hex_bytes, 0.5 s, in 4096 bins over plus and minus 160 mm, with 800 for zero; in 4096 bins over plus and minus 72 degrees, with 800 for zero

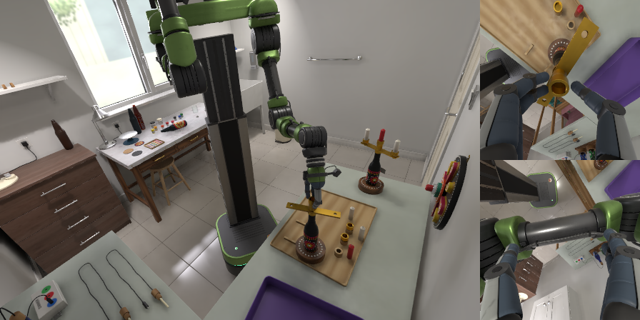R -242 34 902, 0 100 0, 28 0 -96, 126, tips 0 -75 146, 12 74 147, -12 74 147. L 192 592 616, -3 100 3, 0 3 -100, 33, tips 0 26 145, 12 -24 146, -12 -24 146. Base. Camera 1662, -7 53 85, 99 13 0

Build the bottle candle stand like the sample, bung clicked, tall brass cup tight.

8008008008008008000008008008008008008008008008007FE7F57FF80E80D91AD6C8007B580180085A801800848801800800800
